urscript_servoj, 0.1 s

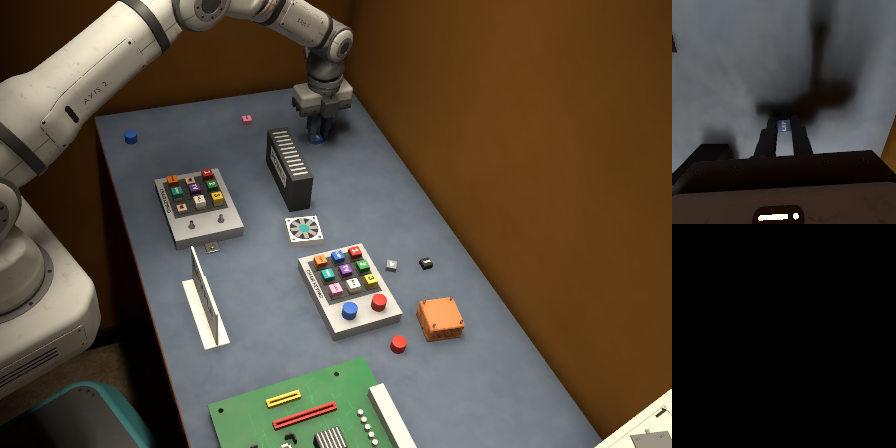R joints -5 60 67 -1 53 -68, 740 54 16, -1 -1 -100, 96 -29 0, 17. Torso joints 495. Camera -57 -707 880, 54 45 -71, 73 -68 12
servoj([-0.0813, 1.0463, 1.1712, -0.0096, 0.9312, -1.1878])
rq_move(215)
set_torso([0.495])

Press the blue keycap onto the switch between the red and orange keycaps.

servoj([-0.0817, 1.0185, 1.1760, -0.0091, 0.9545, -1.1530])
rq_move(254)
